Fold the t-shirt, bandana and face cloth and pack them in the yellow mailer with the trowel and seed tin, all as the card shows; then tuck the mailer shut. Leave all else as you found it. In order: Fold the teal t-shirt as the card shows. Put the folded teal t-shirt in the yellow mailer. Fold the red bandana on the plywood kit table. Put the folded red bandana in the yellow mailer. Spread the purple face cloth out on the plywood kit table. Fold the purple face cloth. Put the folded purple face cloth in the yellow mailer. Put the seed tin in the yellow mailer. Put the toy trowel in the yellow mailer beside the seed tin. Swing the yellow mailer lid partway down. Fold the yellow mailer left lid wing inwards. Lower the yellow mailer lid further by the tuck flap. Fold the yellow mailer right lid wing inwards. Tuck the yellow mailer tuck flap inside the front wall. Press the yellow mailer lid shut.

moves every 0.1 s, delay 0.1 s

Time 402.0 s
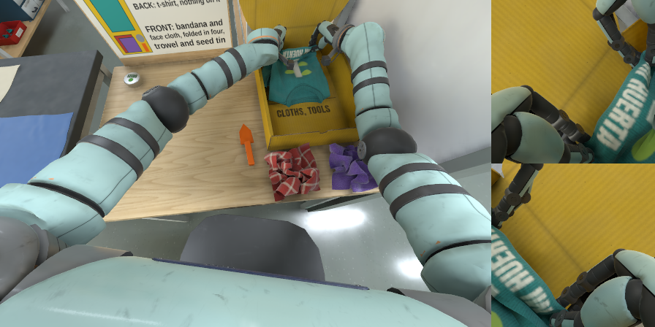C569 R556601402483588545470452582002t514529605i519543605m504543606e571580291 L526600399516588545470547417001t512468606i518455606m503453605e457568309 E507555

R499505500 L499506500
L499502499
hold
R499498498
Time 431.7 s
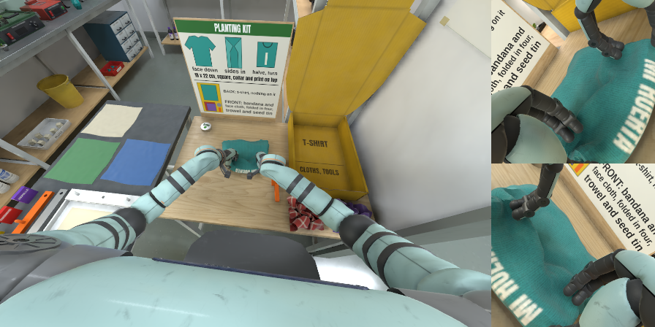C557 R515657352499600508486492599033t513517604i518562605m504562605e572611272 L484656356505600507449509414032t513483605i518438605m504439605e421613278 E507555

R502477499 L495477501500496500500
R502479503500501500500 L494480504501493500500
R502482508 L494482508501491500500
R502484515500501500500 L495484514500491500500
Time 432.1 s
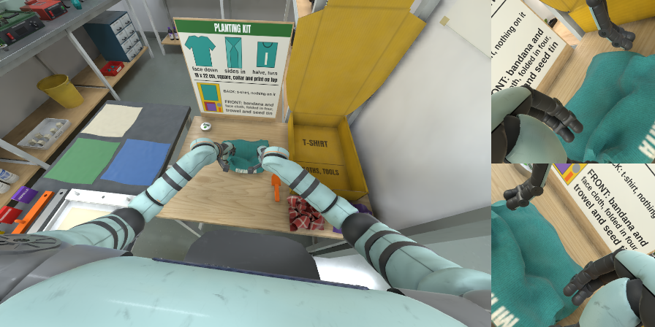C557 R516648352499600508486492599033t513517604i518562605m504562605e572610273 L482648356504600508454509412032t513483605i518438605m504439605e420613278 E507555

R504485521500502500500 L495485520500491500500
R505487526500502500500 L494488524500492501500
R505489528e500480525 L494490526500492501500
R504492528501501500500e502476527 L495492526500492500500
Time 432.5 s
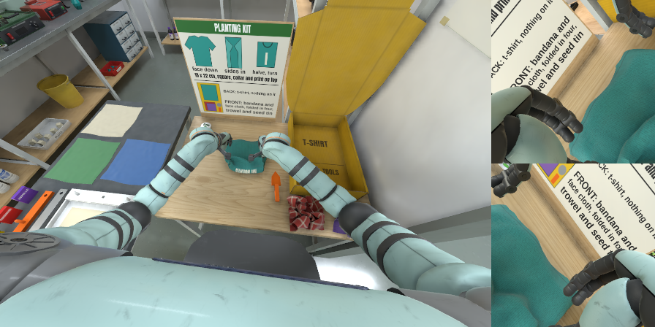C557 R517641362499600508489492599033t513517604i518562605m504562605e570606280 L479641365503600508468509406032t513483605i518438605m504439605e424612283 E507555

R504494527501502500500e497479522 L497494524500494500500
R504495523 L497496521501495500500
R503496517 L497497516501496500500
R501497509 L498498508
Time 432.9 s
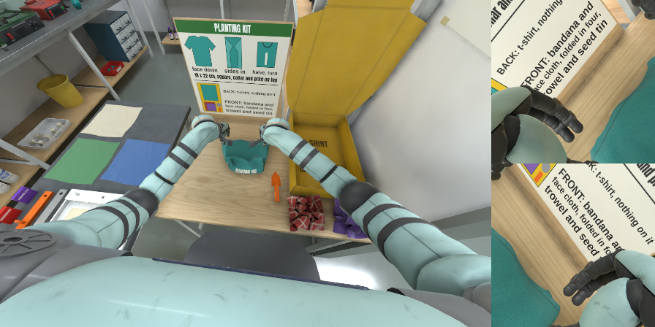C557 R519639374500600508491492599033t513517604i518562605m504562605e569597289 L477639376502600508478508403032t513483605i518438605m504439605e428608290 E507555

hold
hold
hold
L501498499
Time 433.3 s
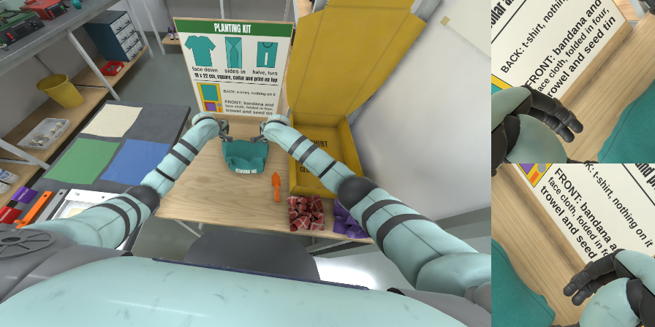C557 R519639376500600508491492599033t513517604i518562605m504562605e568595291 L477639379502600509479509403032t513483605i518438605m504439605e429607291 E507555

R501498499
Re501504502 Le500504503
R500498499e502508503 L500497499e499508504
R500498499e502511504 Le500511504
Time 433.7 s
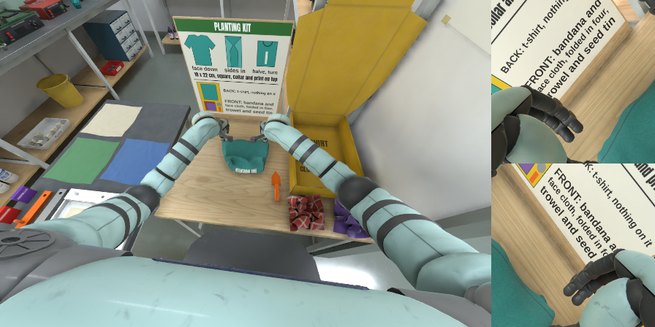C558 R519638376499600508491492599033t513517604i518562605m504562605e569594291 L477638379502600508479509403032t513483605i518438605m504439605e429606291 E507555

Re502512504 Le500513505
R500497499e502515505 Le500515506
Re503517506 Le501517507
Re503518506 Le501518507
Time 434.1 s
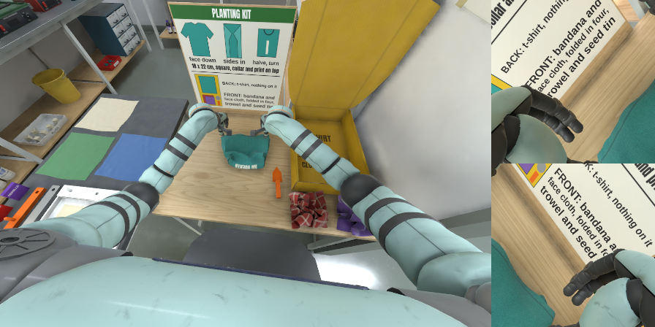C559 R519630374499600508491492599033t513517604i518562605m504562605e570594290 L476631376502600509479509403032t513483605i518438605m504439605e428605291 E507555

Re502518507 Le502519508
Re502518507 Le502519509
Re501519508 Le503519509
Re500519508 Le503519510
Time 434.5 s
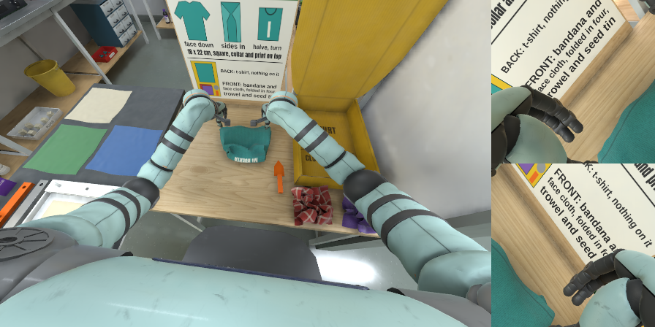C560 R518621370499600508491491599033t513517604i518562605m504562605e571592289 L476621373502600509479509403032t513483605i518438605m504439605e428604290 E507555

Re500519509 Le503519510
Re500517509 L500498499e504517510
R500499499e499515508 Le504515509
Re499513507 Le504512508
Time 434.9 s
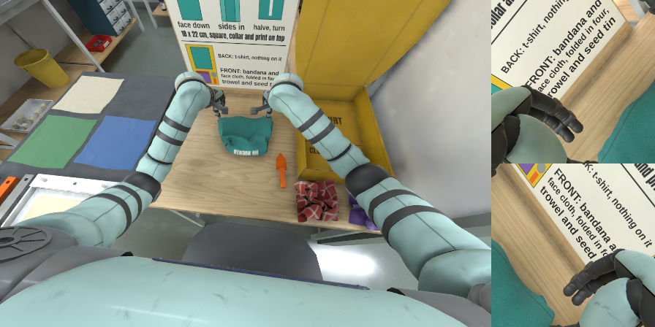C562 R518611366499600508491491599033t513517604i518562605m504562605e570591288 L475611368502600509479509403032t513483605i518438605m504439605e429603289 E507555

R500499498e499510506 Le503510507
Re499507504 L500500499e502507505
R500499499 Le502505504
hold
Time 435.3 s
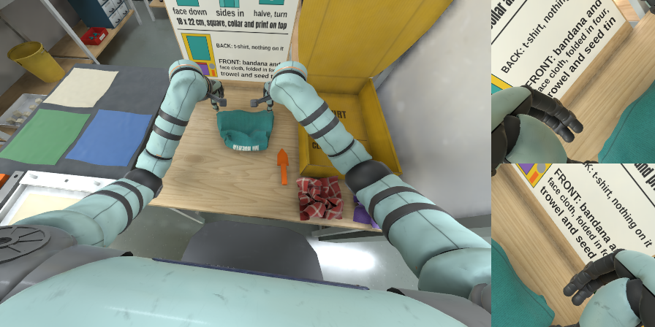C564 R518606363499600509491491599033t513517604i518562605m504562605e570591288 L475606366502600509479509403032t513483605i518438605m504439605e430603290 E507555

hold
L501499498
hold
hold
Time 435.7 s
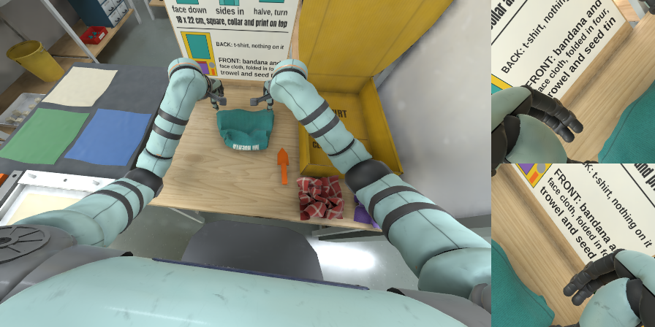C564 R518605363500600509491491599033t513517604i518562605m504562605e570591288 L475605366502600509479509403032t513483605i518438605m504439605e430603290 E507555

R502503502499501500500t500502500i500498500m500498500 L500503501500498500500t500499500i500501500m500501500
R503506506499502500500t500503500i500499500m500499500 L499507503499496500500t500496499i500502500
R504509510499502500500t500507499i500496500m500498500 L498510504499495500500t500499500i500501500
R505511513499503500500t500501500i500499500m500499500 L498513506499494501500
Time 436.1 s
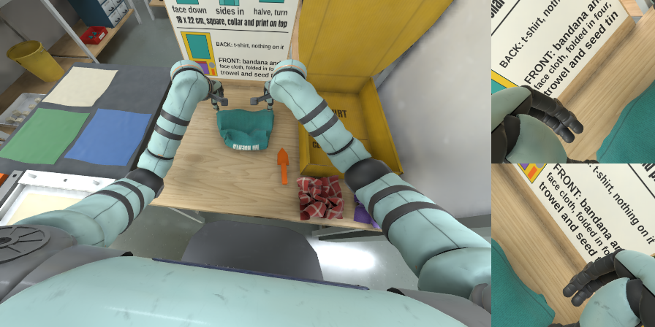C564 R518608365500600507493493599030t513519604i518561605m504561605e569591288 L475608367502600508483508402029t513481604i518440605m504439605e431604290 E507555

R506513515499503500500t500505499i500496499m500497499 L498515507498494501500
R506514516499503500500t500499500i500499500m500499500 L498516507498493500500
R506514516498504500500t500503500i500497500m500499500 L498517507498492500500
R506515516498504500500t500498501i500501501 L498517507498493501500
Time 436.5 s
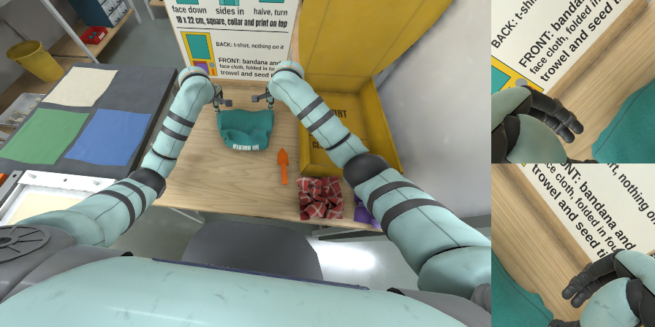C564 R521614372500600505497495600024t513522604i518558605m504559605e568589290 L474615370501600505493505400029t513482605i518440605m504439605e432604290 E507555

R506513515499503500500 L498515506499493500500
R505511513499503500500 L498514505499494500500
R504509510 L498511504499495500500
R503506507500502500500t500499500 L498507503499496500500
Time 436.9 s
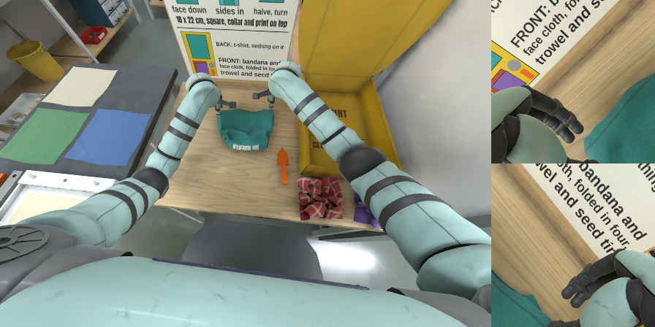C564 R523620379500600502502498600025t513521605i518558606m504559605e564585293 L473623373500600502503502400029t513482605i518440605m504439605e434604290 E507555

R502502503 L500503501
hold
L500498499
hold
hold
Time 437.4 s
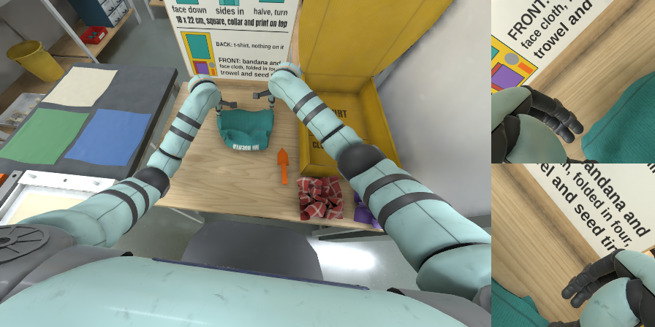C564 R524622381500600502504498600026t513520605i518558606m504559605e563584294 L472624374500600501506501400029t513482605i518440605m504439605e435604290 E507555

hold
R500499499
L500499500
R500499499
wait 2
L500502499
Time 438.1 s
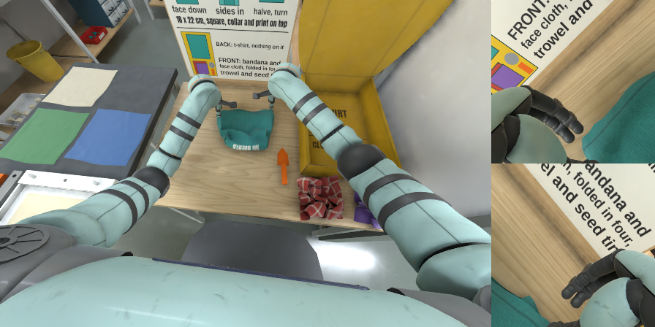C564 R524622381500600502504498600026t513520605i518558606m504559605e563584294 L472625374500600502506502400029t513482605i518440605m504439605e435604290 E507555

L500506500
L500509501
L499511501
L499510501
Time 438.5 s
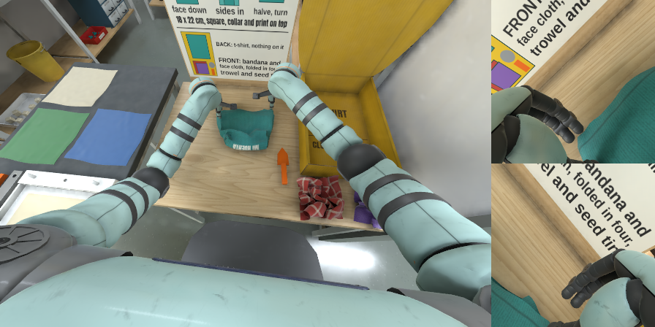C564 R523622381500600502504498600026t513520605i518558606m504559605e563584294 L472628375500600501506501400029t513482605i518440605m504439605e435604290 E507555

L499507500
L500503499
hold
hold
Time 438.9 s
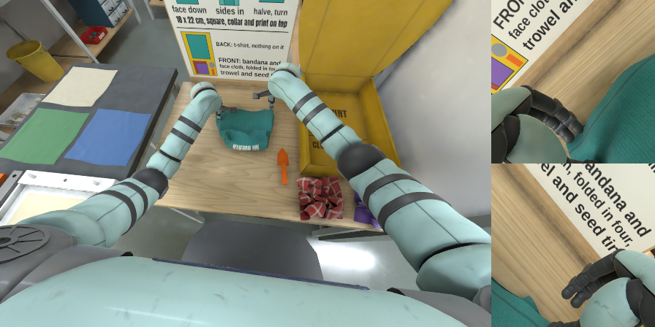C564 R523622381500600502504498600026t513520605i518558606m504559605e563584294 L472631375500600502506502400029t513482605i518440605m504439605e434604289 E507555

hold
L500499499
L500500499t500501500
L500500499
L500500499t499501500
hold
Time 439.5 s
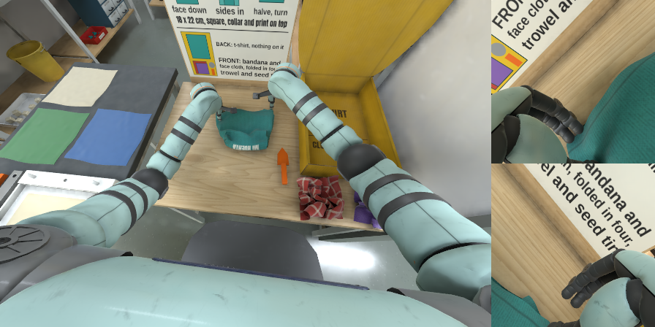C564 R523622381500600502504498600026t513520605i518558606m504559605e563584294 L472632375500600502506502400030t513482604i518440605m504440605e434604289 E507555

L500500499
Lm500500501
L500500499
Lm500499501
hold
Li500499501
Lt500501500m500499500
hold
Lt500496500i500505500m500505500
L500500497i500507500
L500501496t500495500i500507499m500505500
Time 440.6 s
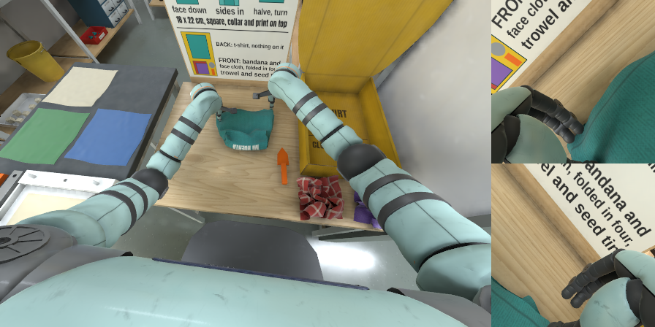C564 R523622381500600502504498600026t513520605i518558606m504559605e563584294 L472632376500600502506502400030t513482604i518440606m504439605e434604290 E507555

L500500496t500496500i500507499m500506500
L501500496t500496500i500507500m500505500
L501500497t500496500i500505500m500505500
L500500497t500496500i500506500m500506500
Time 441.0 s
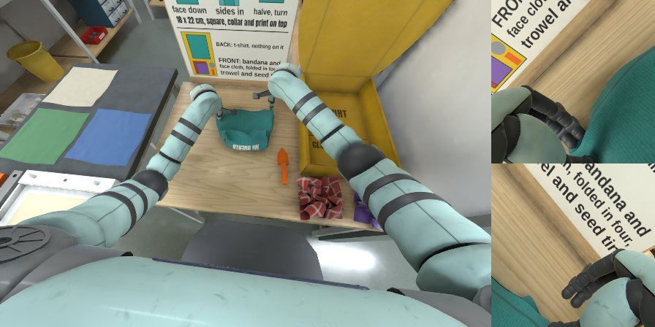C564 R523622381500600502504498600026t513520605i518558606m504559605e563584294 L472632374500600502506502400016t513477604i518448606m504447606e434605289 E507555

L500500496t500495500i500507500
L500500496t500495500i500506500m500505500
L500501496t500495500i500508499m500505500
L500501496t500495500i500508498m500506500
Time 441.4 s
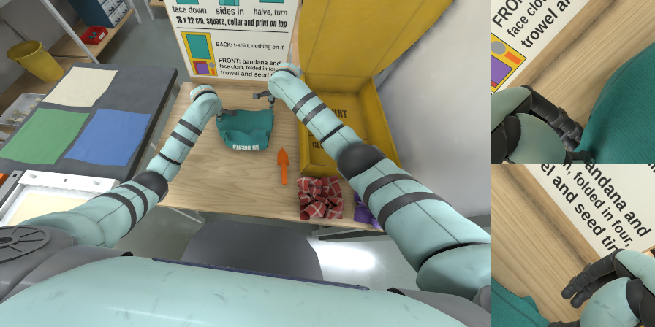C564 R523622381500600502504498600026t513520605i518558606m504559605e563584294 L472632373500600502506502400006t513472605i518454606m504453606e434606288 E507555

L501501496t500494500m500506500
Lt500497499i500503499m500506499
L500501497t501493498i499506498m500502499
Lt501487496i499510496m500504497
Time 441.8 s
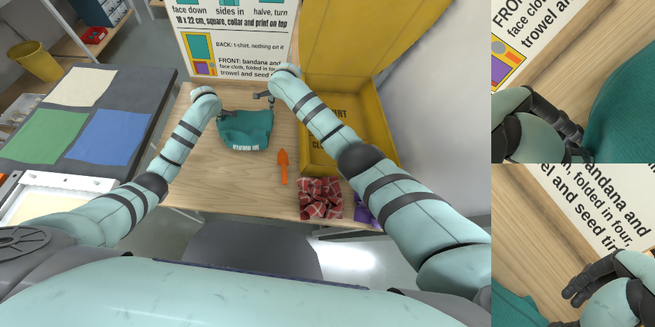C564 R523622381500600502504498600026t513520605i518558606m504559605e563584294 L472632372500600502506502400001t512471606i518457606m503458606e434606287 E507555

Lt502483494i498513495m500505497
hold
hold
hold
L500496499501501500500
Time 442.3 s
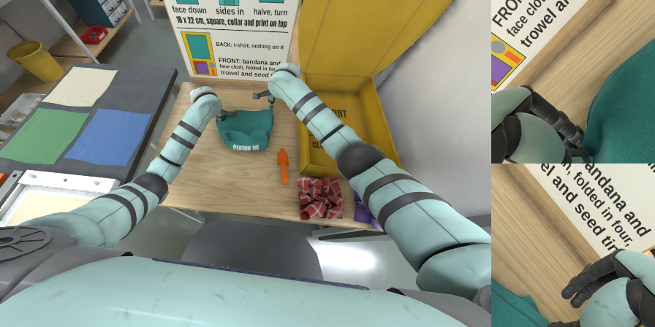C564 R523622381500600502504498600026t513520605i518558606m504559605e563584294 L472632372500600502506502400000t512471605i518458606m503459605e434606287 E507555

L500492499501502500500
L500487498501502500500
L501483497501503500500
L502480496502503500500
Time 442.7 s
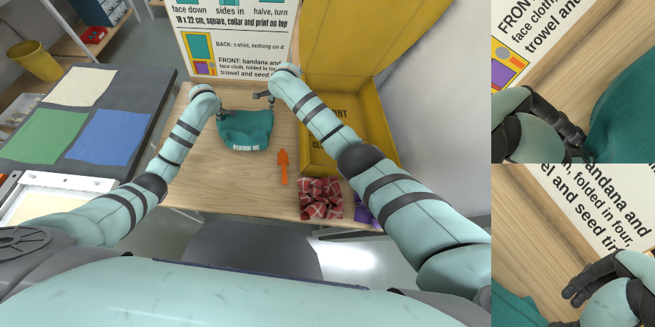C564 R523622381500600502504498600026t513520605i518558606m504559605e563584294 L472629372500600503504503400000t512471605i517458605m503458606e433606287 E507555

L502479496502503501500
L502479494501504501500
L502478493501505500500
L502478492502505500500
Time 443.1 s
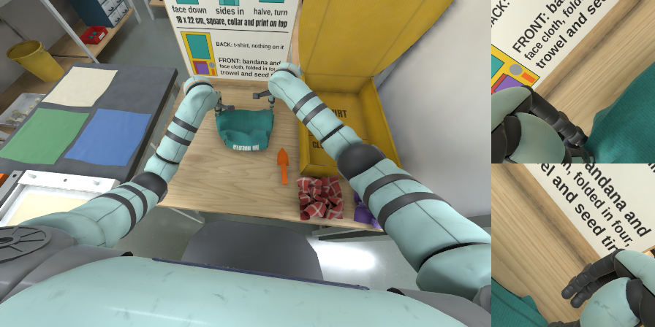C564 R524622381500600502504498600026t513520605i518558606m504559605e563584294 L473620370500600505497505400000t512471605i517458605m503458606e433606287 E507555

L502478491502505500500
L502479489501506500500
L502480488501506500500
L502482487502505499500e496499500
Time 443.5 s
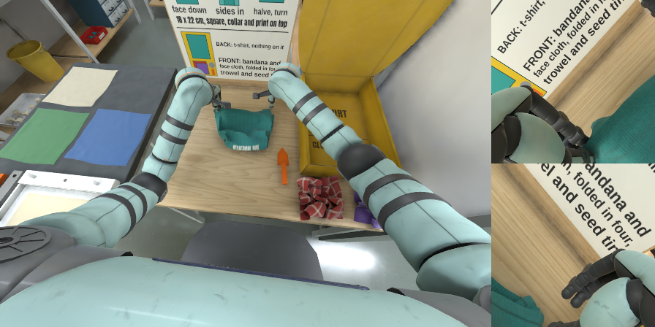C564 R523622381500600502504498600026t513520605i518558606m504559605e563584294 L474611366500600508488508401000t512471605i517458605m503458606e433606287 E507555

L503484486502504499500
L502486487501504500500
L502488488501504500500
L502490490501503500500
